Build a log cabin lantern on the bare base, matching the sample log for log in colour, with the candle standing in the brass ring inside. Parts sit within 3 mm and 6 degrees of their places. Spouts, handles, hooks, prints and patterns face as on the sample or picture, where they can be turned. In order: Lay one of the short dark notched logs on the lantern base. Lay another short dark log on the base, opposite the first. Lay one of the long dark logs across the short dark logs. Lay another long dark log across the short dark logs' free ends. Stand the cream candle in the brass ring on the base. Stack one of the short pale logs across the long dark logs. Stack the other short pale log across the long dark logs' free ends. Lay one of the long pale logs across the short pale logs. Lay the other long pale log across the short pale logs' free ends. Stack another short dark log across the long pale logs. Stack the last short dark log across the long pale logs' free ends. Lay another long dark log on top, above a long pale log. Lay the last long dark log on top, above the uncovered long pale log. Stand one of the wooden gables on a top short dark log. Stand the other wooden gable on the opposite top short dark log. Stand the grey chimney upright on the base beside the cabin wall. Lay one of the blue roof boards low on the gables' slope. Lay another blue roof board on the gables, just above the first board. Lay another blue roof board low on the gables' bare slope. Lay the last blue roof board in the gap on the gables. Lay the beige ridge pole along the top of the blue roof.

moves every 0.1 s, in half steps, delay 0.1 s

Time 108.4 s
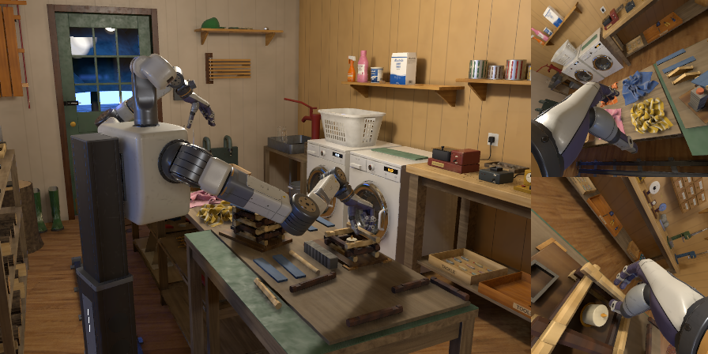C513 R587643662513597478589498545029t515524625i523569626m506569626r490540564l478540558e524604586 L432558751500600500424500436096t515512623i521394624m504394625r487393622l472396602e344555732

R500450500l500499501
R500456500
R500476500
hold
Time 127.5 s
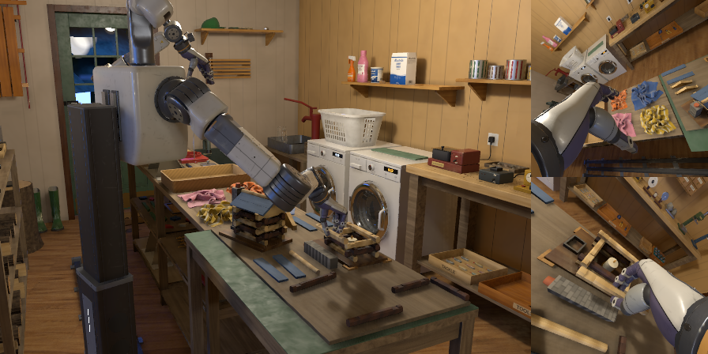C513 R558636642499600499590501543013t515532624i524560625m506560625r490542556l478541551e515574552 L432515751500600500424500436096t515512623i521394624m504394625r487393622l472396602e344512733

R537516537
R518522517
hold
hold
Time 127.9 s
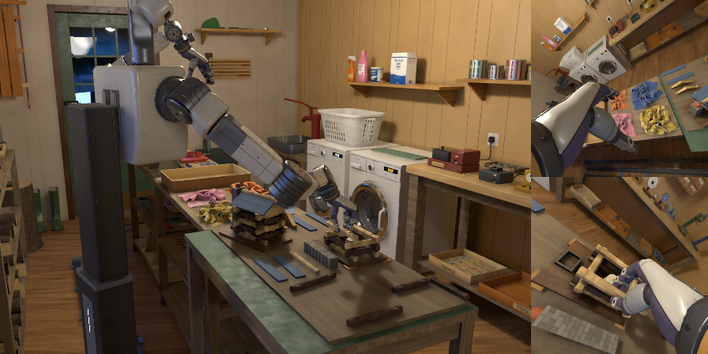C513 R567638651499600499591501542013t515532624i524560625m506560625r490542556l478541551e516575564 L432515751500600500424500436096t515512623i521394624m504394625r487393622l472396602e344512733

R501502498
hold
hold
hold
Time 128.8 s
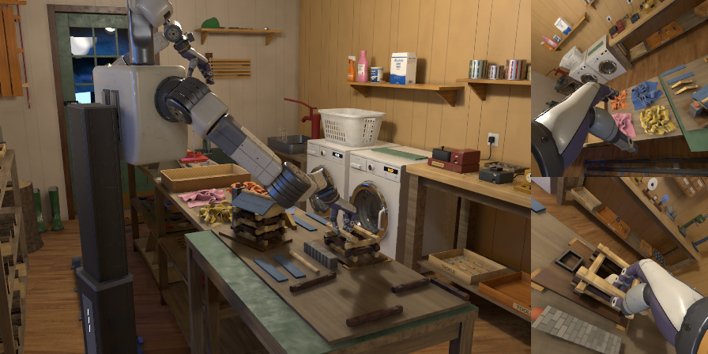C513 R567640651501600501590499543013t515532624i524560625m506560625r490542556l478541551e515576563 L432515751500600500424500436096t515512623i521394624m504394625r487393622l472396602e344512732

R500508500
R500512500
R500510500
hold
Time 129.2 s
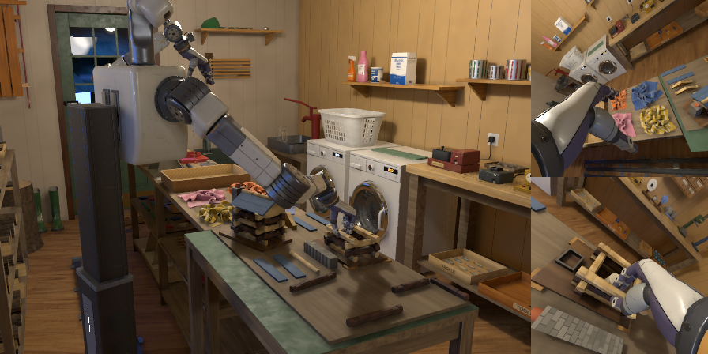C513 R567642651501600502590498543013t515532624i524560625m506560625r490542556l478541551e515577563 L432515751500600500424500436096t515512623i521394624m504394625r487393622l472396602e344512732

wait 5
R500500500t500507498i499496499m500497499
Rt499500500i500499500m500499500
Rt500498500i500502500m500502500
Rt500496500i500504500m500504500
Rt500493500i500509500m500509500r500499502l500499501
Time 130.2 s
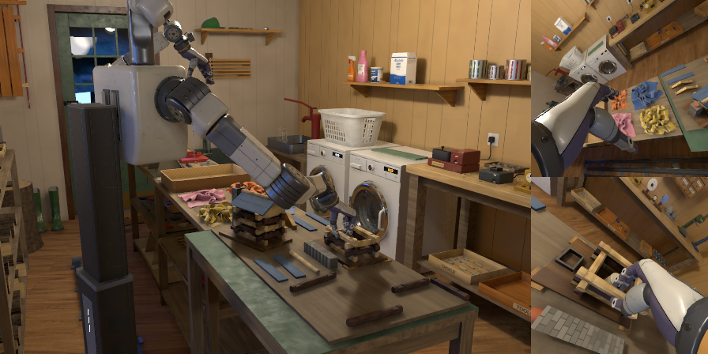C513 R567643651501600502590498543017t515529624i524561626m507561626r490542556l478541551e515577564 L432515751500600500424500436096t515512623i521394624m504394625r487393622l472396602e344512733

Rr500497503l500499504
Rt500497500i500505500m500505500r500499506l500499503
Rr500499504l501499506
Rt500501500r500500503l501499504
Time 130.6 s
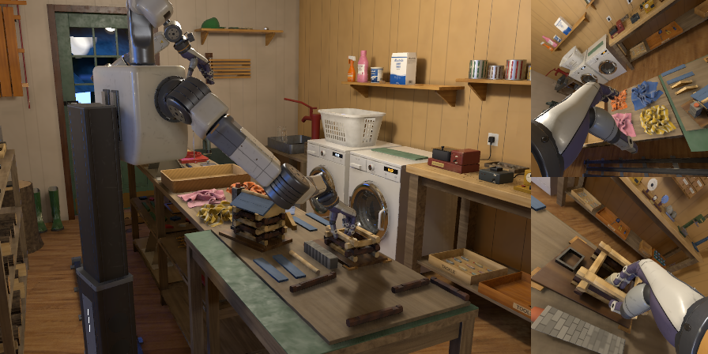C513 R567643651501600502590498543030t515524624i524569626m507569626r490540559l478540554e515577564 L432515751500600500424500436096t515512623i521394624m504394625r487393622l472396602e344512733

Rr500500502l501499504
R500492500r500500502
R500476500r500500502
R500452500r500500502
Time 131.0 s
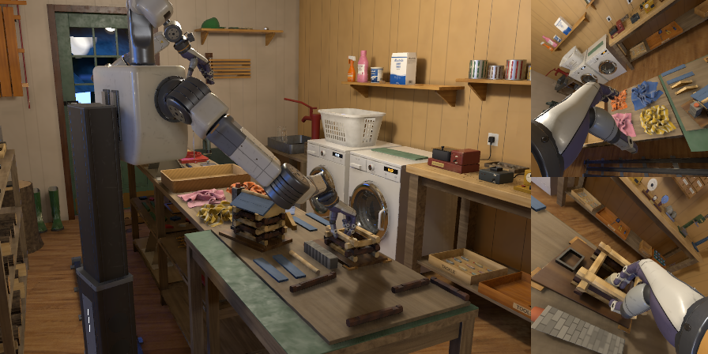C513 R567642651501600502590498543030t515525624i524569626m507569626r490540564l479539559e515577563 L432515751500600500424500436096t515512623i521394624m504394625r487393622l472396602e344512732

R500430500r500500502
R500414500
R500400500e527464485
R500394500
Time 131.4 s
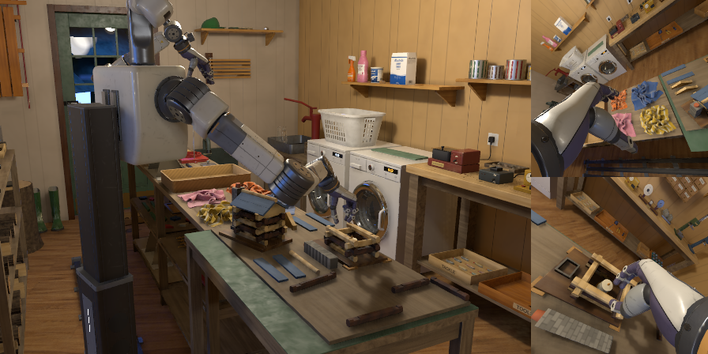C513 R567627651502600502590498543030t515525624i524569626m507569626r490540566l479539559e517573561 L432515751500600500424500436096t515512623i521394624m504394625r487393622l472396602e344512732

R500394500
R502400501
R500412500
R500438500
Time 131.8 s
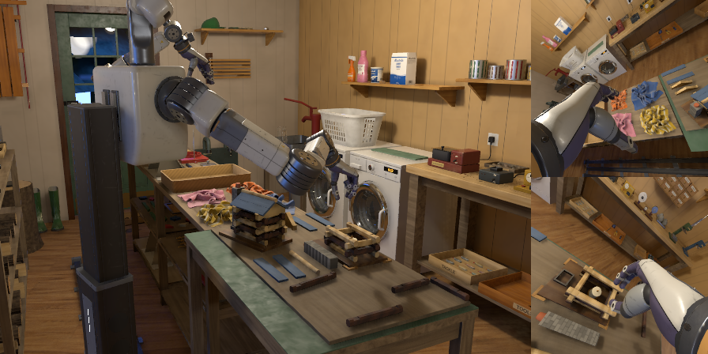C513 R567605651502600502590498543030t515525624i524569626m507569626r490540566l479539559e522566559 L432515751500600500424500436096t515512623i521394624m504394625r487393622l472396602e344512733

R500470500
hold
hold
B500500501
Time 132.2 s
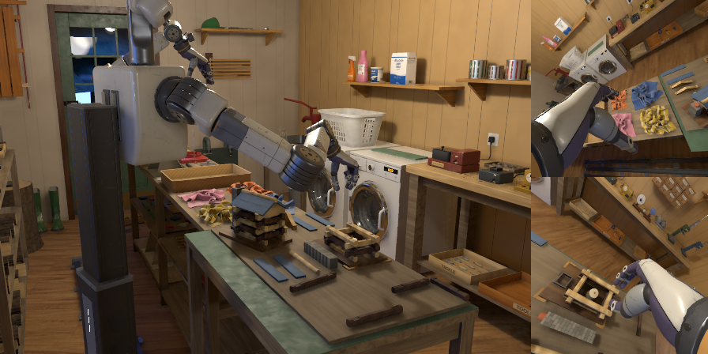C513 R567600651501600502590498543030t515525624i524569626m507569626r490540566l479539559e524564559 L432515751500600500424500436096t515512623i521394624m504394625r487393622l472396602e344512733

B500500510
B500500527
B500500544
B500500556
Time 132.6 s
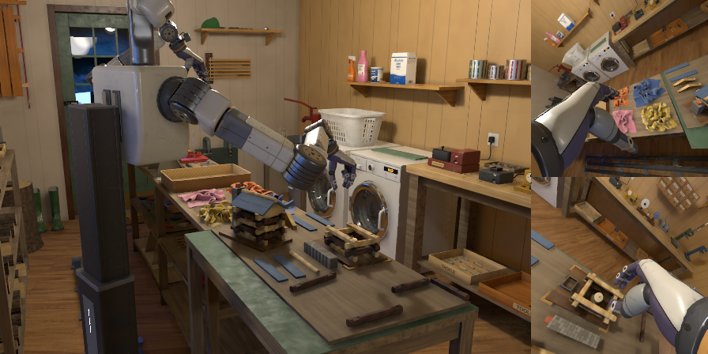C513 R564600660501600502588498548030t515525624i524569626m507569626r490540566l479539559e525564564 L425515752500600500427500432096t515512623i521394624m504394625r487393622l472396602e339512730

B500500560
B500500557
B500500545
B500500530
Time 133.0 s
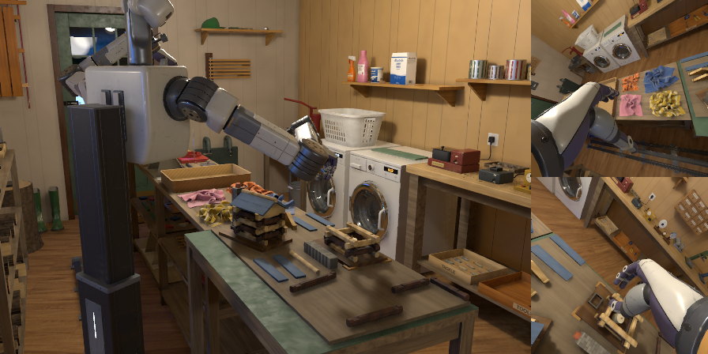C513 R551600688501600502578498562030t515525624i524569626m507569626r490540566l479539559e530564586 L397515754500600500440500420096t515512623i521394624m504394625r487393622l472396602e318512718

hold
hold
hold
hold
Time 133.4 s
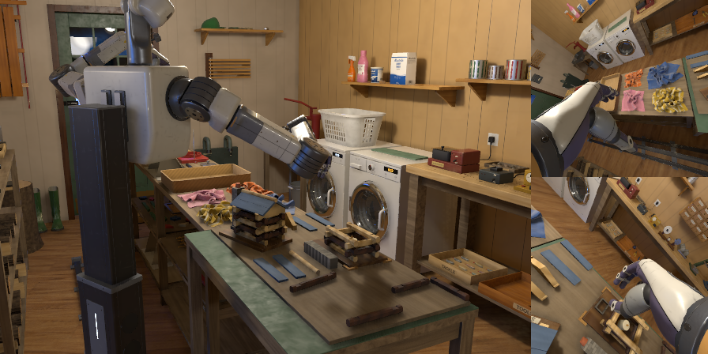C513 R548600692501600502576498565030t515525624i524569626m507569626r490540566l479539559e531564593 L392515754500600500443500418096t515512623i521394624m504394625r487393622l472396602e312512713

hold
hold
R500502500 L498504499
R500512500e500510500 L502510501e500510500
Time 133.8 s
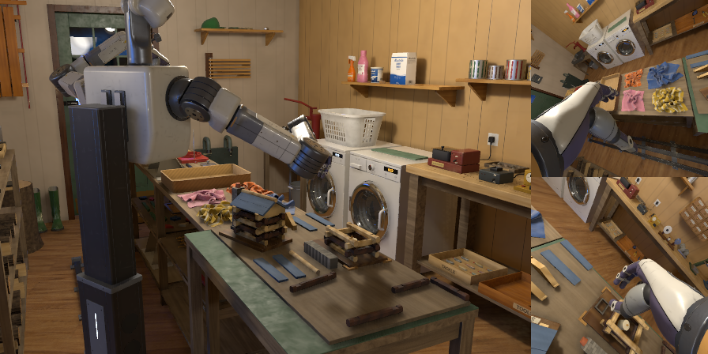C513 R548600692501600502576498565030t515525624i524569626m507569626r490540566l479539559e531564592 L392515754500600500443500418096t515512623i521394624m504394625r487393622l472396602e312512713

R500524500e500522500 L502522501e502522501
R500534500e500536500 L502532501e502534501
R502540501e500542500 L500542500e500542500
R500550500e498546499 L500550500e497548497
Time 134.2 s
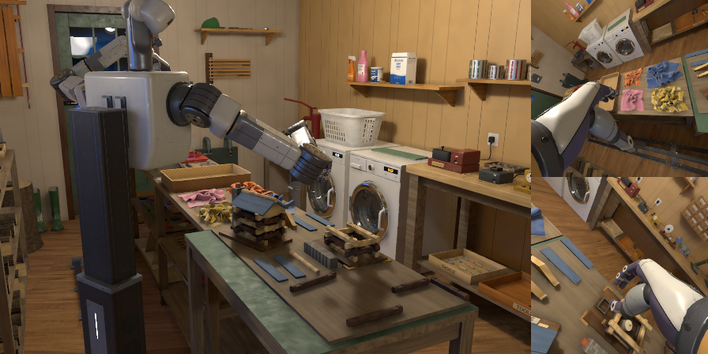C513 R548604692501600502576498565030t515525624i524569626m507569626r490540566l479539559e531568592 L393519754500600500443500418096t515512623i521394624m504394625r487393622l472396602e312516713

R500552500e498546499 L498554499e495546496
R500548500e498544499 L500548500e497544497
R500544500e500542500 L500542500e500542500
R500544500e500542500 L500542500e500542500
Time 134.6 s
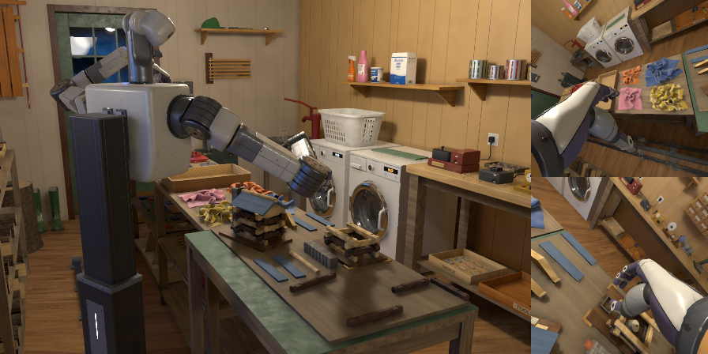C513 R548615692501600502576498565030t515525624i524569626m507569626r490540566l479539559e530577592 L392531754500600500443500418096t515512623i521394624m504394625r487393622l472396602e311525713

R500542500e500542500 L500542500e500542500
R500538500e500540500 L500538500e502540501
R500540500e500542500 L500540500e500542500
R500540500e500542500 L500540500e502542501
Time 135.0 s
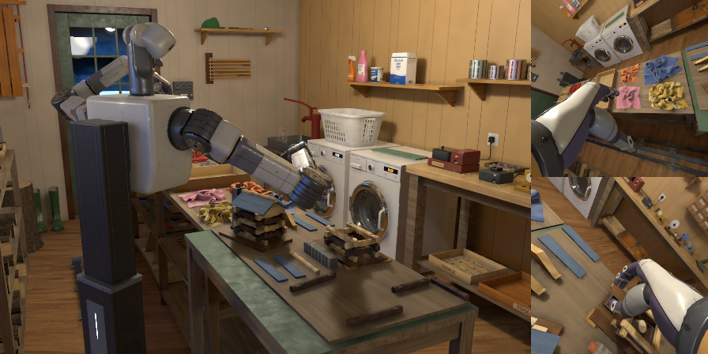C513 R548624692501600502576498565030t515525624i524569626m507569626r490540566l479539559e530586592 L393539754500600500443500418096t515512623i521394624m504394625r487393622l472396602e311534713

R500542500e500542500 L500542500e500542500
R500542500e500542500 L500542500e500542500
R500542500e500542500 L500542500e500542500
R500542500e500542500 L500542500e500542500
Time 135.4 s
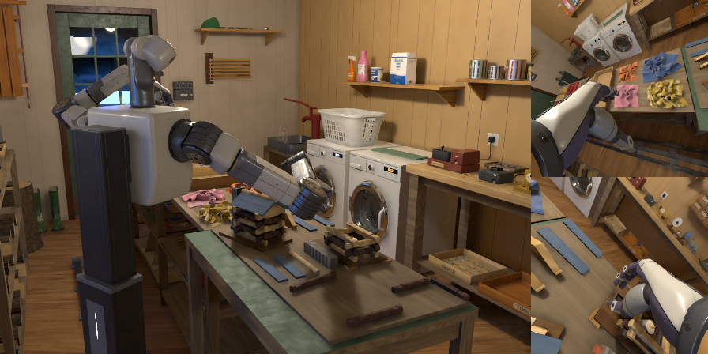C513 R548633692501600502576498565030t515525624i524569626m507569626r490540566l479539559e530595592 L393548754500600500443500418096t515512623i521394624m504394625r487393622l472396602e311543713

R500542500e500542500 L500542500e500542500
R500540500e500542500 L500540500e500542500
R500540500e500542500 L500540500e500542500
R500540500e500542500 L500540500e500542500
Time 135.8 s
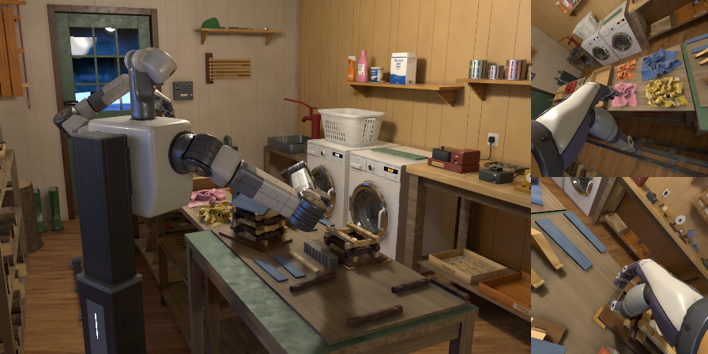C513 R548641692501600502576498565030t515525624i524569626m507569626r490540566l479539559e530603592 L392557754500600500443500418096t515512623i521394624m504394625r487393622l472396602e311551713

R500542500e500542500 L500542500e500542500
R500540500e502540501 L500540500e502542501
R500534500e502538501 L500534500e503540503
R500524500e502532501 L500524500e505532504
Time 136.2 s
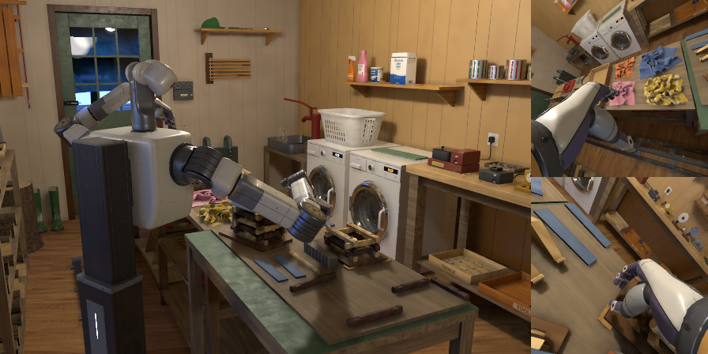C513 R548649692501600502576498565030t515525624i524569626m507569626r490540566l479539559e530612592 L392564754500600500443500418096t515512623i521394624m504394625r487393622l472396602e311560713

R500512500 L500512500
hold
hold
hold
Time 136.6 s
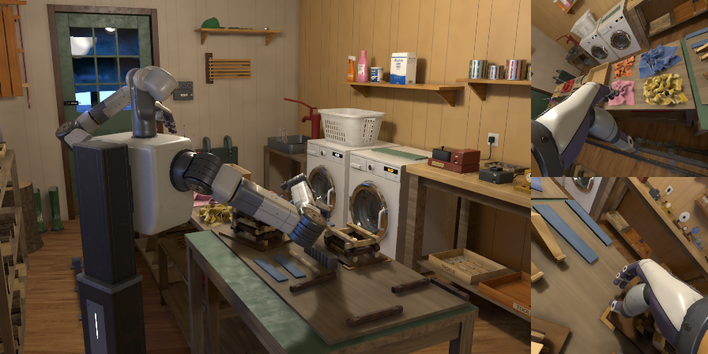C513 R548652692501600502576498565030t515525624i524569626m507569626r490540566l479539559e531616592 L393567754500600500443500418096t515512623i521394624m504394625r487393622l472396602e312564713

hold
R500482500
R501460498
R507434491500496500500 L500500500
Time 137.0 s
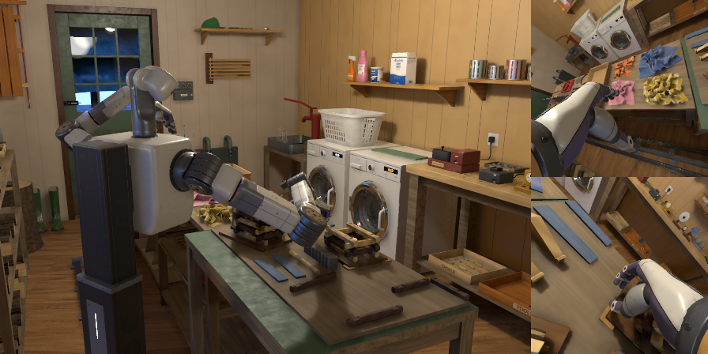C513 R548650692501600502576498565030t515525624i524569626m507569626r490540566l479539559e531616592 L393567754500600500443500418096t515512623i521394624m504394625r487393622l472396602e312564713

R512422478499492498500
R525428453499482496500
R541446426499474496500
R552470409499468496500
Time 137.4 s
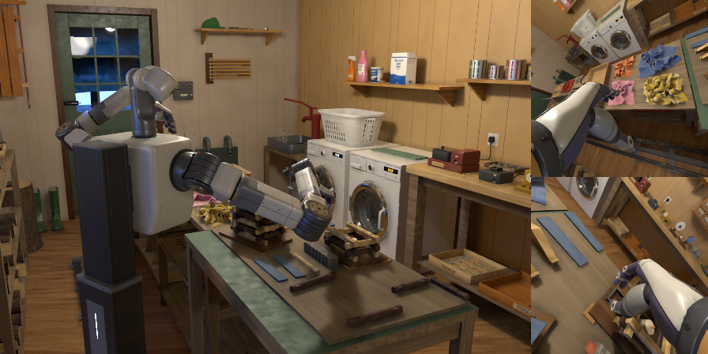C513 R552635686503600502570497571030t515525624i524569626m507569626r490540566l479539559e534610589 L392567754500600500443500418096t515512623i521394624m504394625r487393622l472396602e312564713

R554488401497464495500
R554498401498462493500
R556502401498464493500
R554502401497464495500
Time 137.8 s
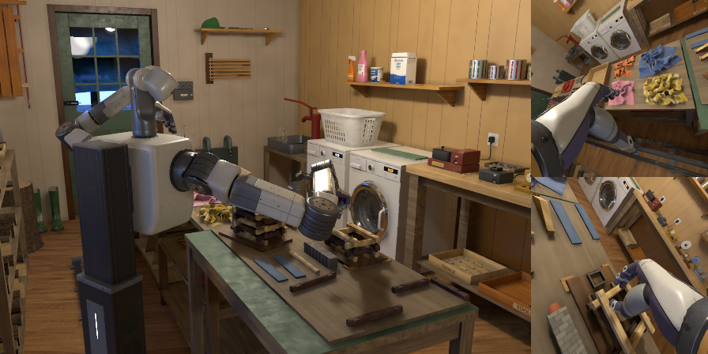C513 R563633665507600501549495587030t515525624i524569626m507569626r490540566l479539559e536600565 L393567754500600500443500418096t515512623i521394624m504394625r487393622l472396602e312564713

R554500401497464495500
R554500401500464494500
R556500401500464494500
R556500401498464493500
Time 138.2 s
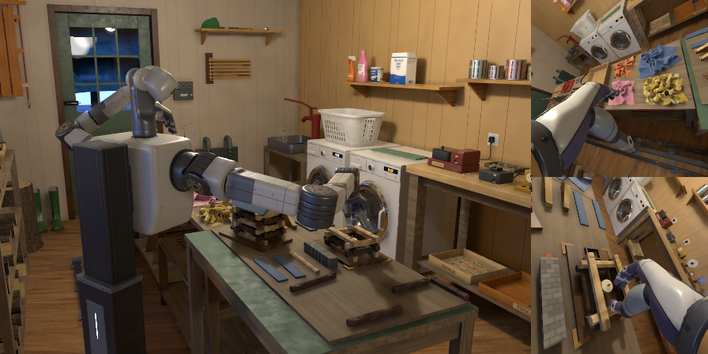C513 R575633645511599502526495597030t515525624i524569626m507569626r490540566l479539559e534586547 L393567754500600500443500418096t515512623i521394624m504394625r487393622l472396602e312564713

R556500401498462493500
R555502399498462493500
R554500401498462493500
R554500401498462493500
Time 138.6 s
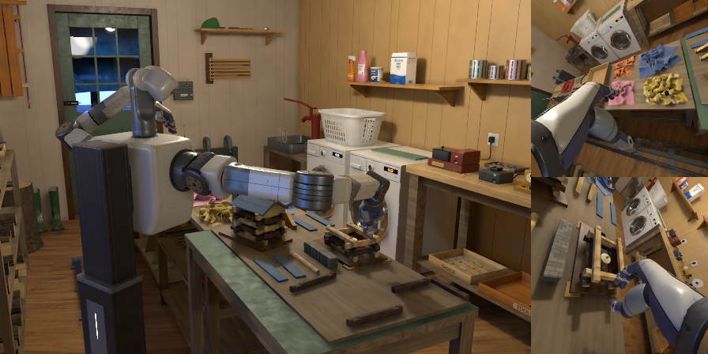C513 R587633624515599504500496600030t515525624i524569626m507569626r490540566l479539559e530573538 L393567754500600500443500418096t515512623i521394624m504394625r487393622l472396602e312564713

R554500401498462493500
R555504399498462493500
R554508403498464493500
R552524409497466495500
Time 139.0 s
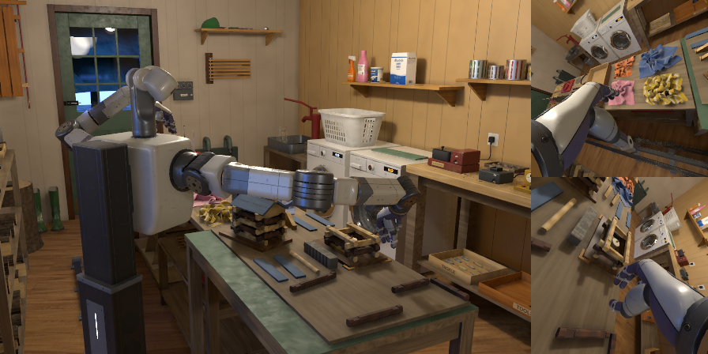C513 R599633604518598508473497596030t515525624i524569626m507569626r490540566l479539559e530572538 L392567754500600500443500418096t515512623i521394624m504394625r487393622l472396602e312564713

R546546415497468495500
R531572442497476497500
R517584469497486497500
R507574490e508534531
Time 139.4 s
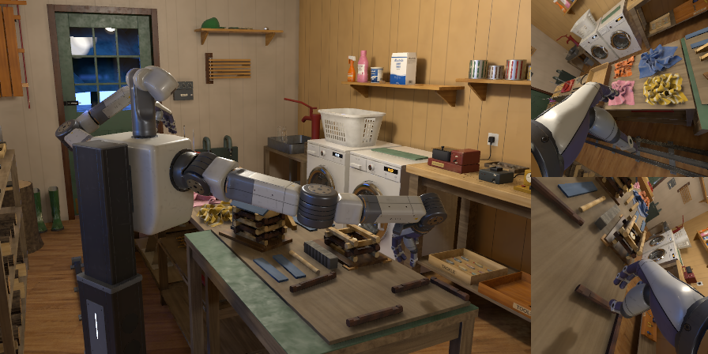C513 R607643589519597511455499590030t515525624i524569626m507569626r490540566l479539559e533585546 L393567754500600500443500418096t515512623i521394624m504394625r487393622l472396602e312564713

R501554498e507520519
R500528500
hold
R500502500
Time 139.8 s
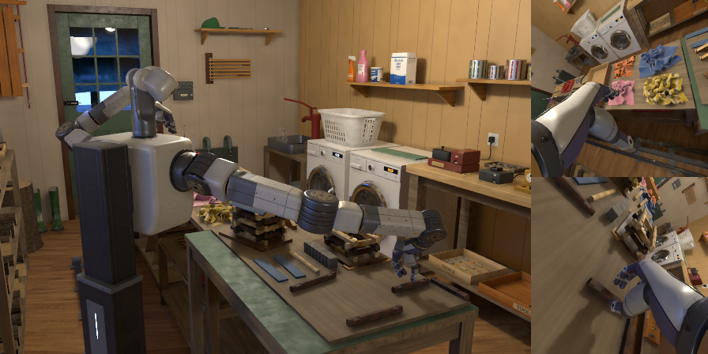C513 R607653588520597510454500589030t515525624i524569626m507569626r490540566l479539559e535591551 L393567754500600500443500418096t515512623i521394624m504394625r487393622l472396602e312564713

hold
hold
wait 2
R500518500
R500534500
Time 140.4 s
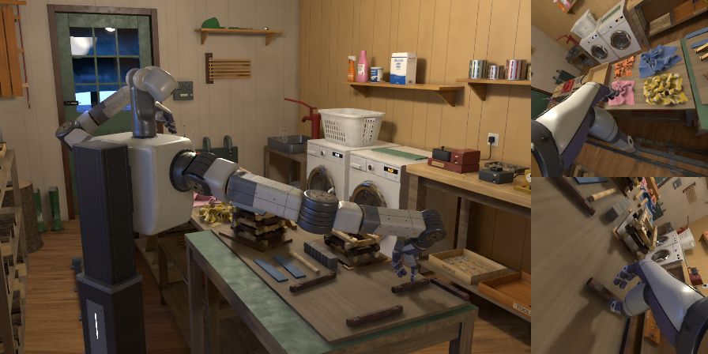C513 R607653588520597510454500589030t515525624i524569626m507569626r490540566l479539559e535591551 L393567754500600500443500418096t515512623i521394624m504394625r487393622l472396602e312564713

R499540502
R502532501
R500518500
hold
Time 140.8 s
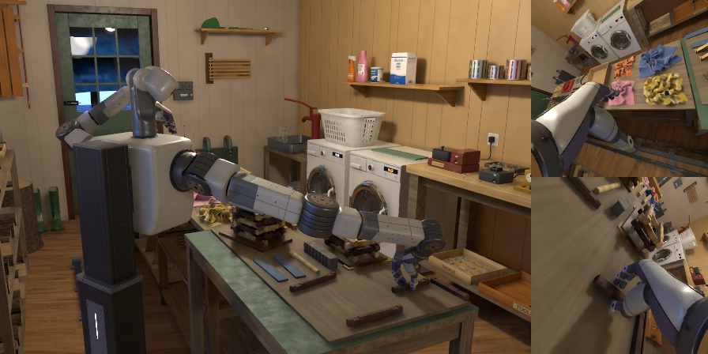C513 R608660588520597510454500589030t515525624i524569626m507569626r490540566l479539559e535594554 L393567754500600500443500418096t515512623i521394624m504394625r487393622l472396602e312564713

hold
hold
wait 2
Rt500505500i500495500m500494500
hold
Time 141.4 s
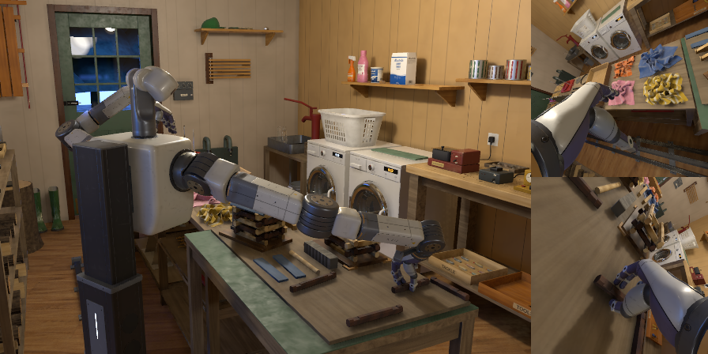C513 R607660588520597510454500589029t515525624i524569626m507569626r490540566l479539559e535595554 L392567754500600500443500418096t515512623i521394624m504394625r487393622l472396602e312564713

Rt500505500i500494500m500494500
Rt500504500i500493500m500494500
Rt500504500i500493500m500494500
Rt500504500i500492499m500494499
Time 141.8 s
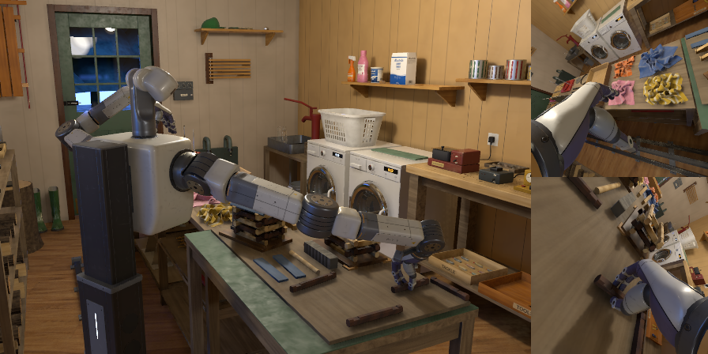C513 R607660588520597510454500589018t515530624i524564626m507562626r490540566l479539559e535595554 L392567754500600500443500418096t515512623i521394624m504394625r487393622l472396602e312564713

Rt500499500i500492499m500499499
Rt500502499i500497499m500498499
Rt500509497i499495498m499496498r500500499
Rt501515496i498494498m499493498r500500497l500500498
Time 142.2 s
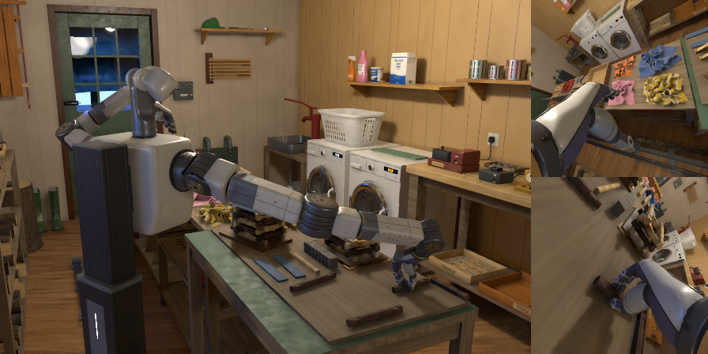C513 R607660588520597510454500589015t515529625i525559626m507560626r490540566l479539559e535595554 L392567754500600500443500418096t515512623i521394624m504394625r487393622l472396602e312564713

R502498501t502518495i498492497m499492497l501500497
R502484501t502516495r500500497
R502464501r500500497l501501497
R498436506r500500497
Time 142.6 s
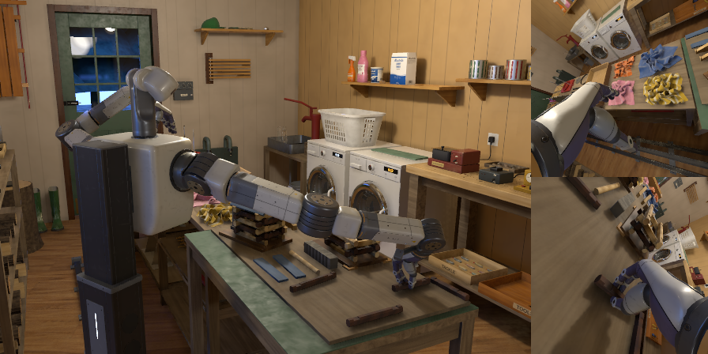C513 R608658588520597510454500589013t515531624i524559626m506559626r490540562l479539557e535594554 L393567754500600500443500418096t515512623i521394624m504394625r487393622l472396602e312564713

R492416512r500500497l500500498
R480412536r500500497l500500498
R469424560501502502500
R461448582r500501498l500501498
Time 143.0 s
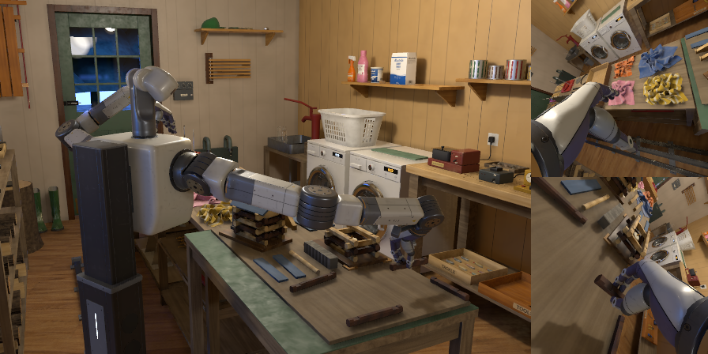C513 R605642593520597510454500589013t515531624i524559626m506559626r491540559l479540554e534586547 L392567754500600500443500418096t515512623i521394624m504394625r487393622l472396602e312564713

R455470595
R452484599
R451488601500502500500r499501499l500501499
R451488601e506506514
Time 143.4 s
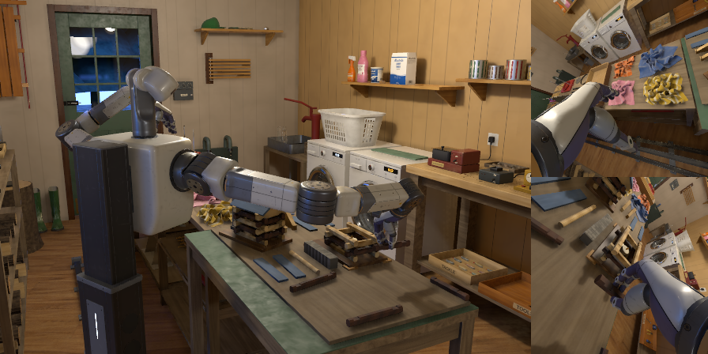C513 R595636612519598510455500589013t515531624i524559626m506559626r491541557l479541552e533582544 L393567754500600500443500418096t515512623i521394624m504394625r487393622l472396602e312564713

R449488602
R449490600t501515496r500501499
R449492602502502501500
R451490601
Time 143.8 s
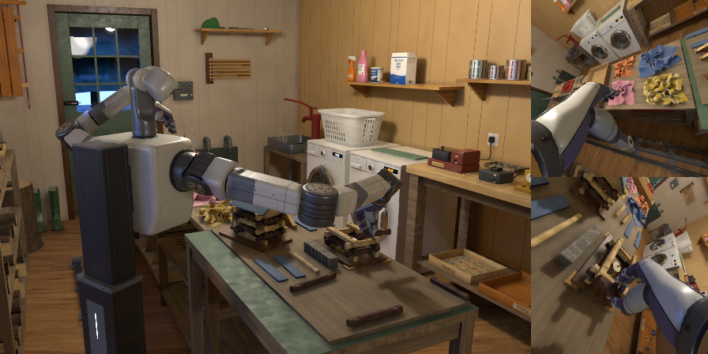C513 R585634633520598509456500590013t515531624i524559626m506559626r490542556l478541551e534585548 L393567754500600500443500418096t515512623i521394624m504394625r487393622l472396602e312564713

R451488601
R451490601
R449492600
R453498595500502500500
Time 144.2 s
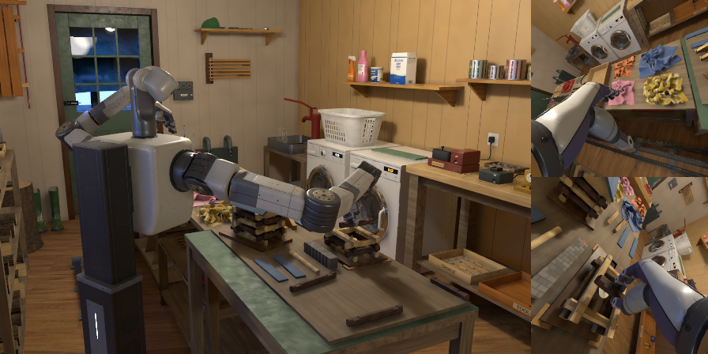C513 R575631654519598510457500590013t515531624i524559626m506559626r490542556l478541551e537592558 L393567754500600500443500418096t515512623i521394624m504394625r487393622l472396602e312564713

R458504584
R472516557
R483524531
R495520509
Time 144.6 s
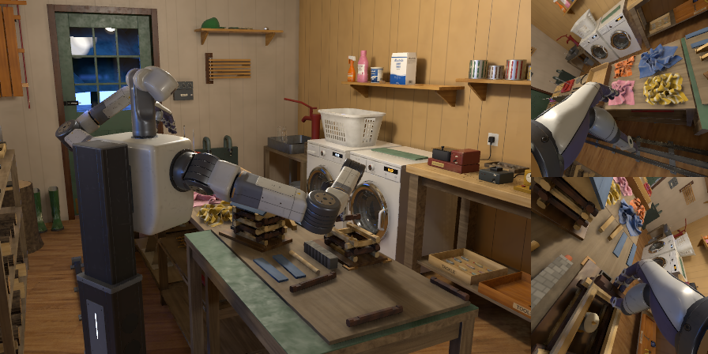C513 R567633669520598509458500591013t515531624i524559626m506559626r490542556l478541551e538597570 L392567754500600500443500418096t515512623i521394624m504394625r487393622l472396602e312564713

hold
R500502500
hold
hold
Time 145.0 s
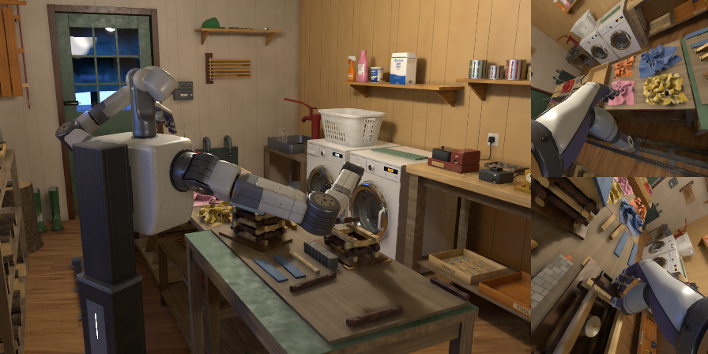C513 R567635670520598509458500591013t515531624i524559626m506559626r490542556l478541551e538599571 L393567754500600500443500418096t515512623i521394624m504394625r487393622l472396602e312564713

hold
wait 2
R499508498503500497500
R495514496505498495500
R495512496505498495500
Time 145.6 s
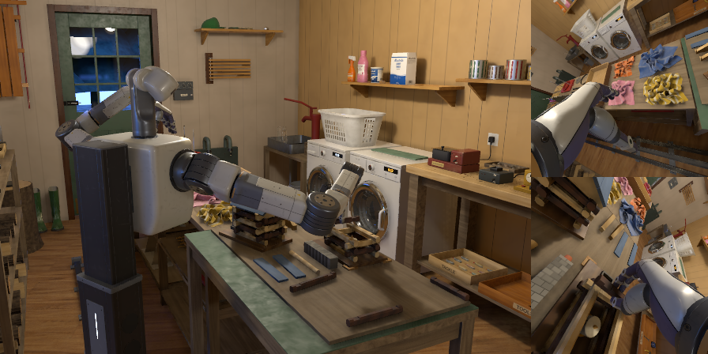C513 R567636670520597510458499591013t515531624i524559626m506559626r490542556l478541551e538599571 L393567754500600500443500418096t515512623i521394624m504394625r487393622l472396602e312564713

R498506499
R500508500
R500512500
R500510500
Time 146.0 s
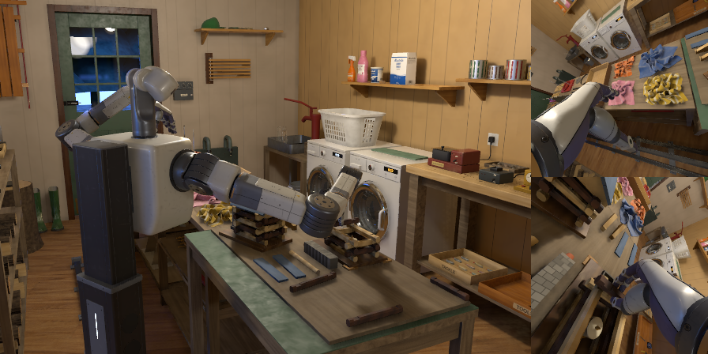C513 R566638670522597513457498590013t515531624i524559626m506559626r490542556l478541551e537599569 L393567754500600500443500418096t515512623i521394624m504394625r487393622l472396602e312564713

hold
R500502500
hold
hold
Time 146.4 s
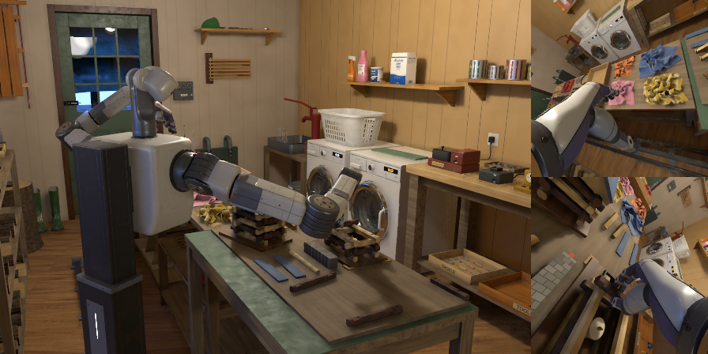C513 R566639670522597513457498590013t515531624i524559626m506559626r490542556l478541551e537600569 L393567754500600500443500418096t515512623i521394624m504394625r487393622l472396602e312564713

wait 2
Rt501508498i499496499m500496498
Rt501500500i500499500m500499500
Rt500498500i500502500m500502500
Rt500496500i500504500m500504500
Rt500493499i500510499m500510499r500499502l500499502
Rr500497503l500499504
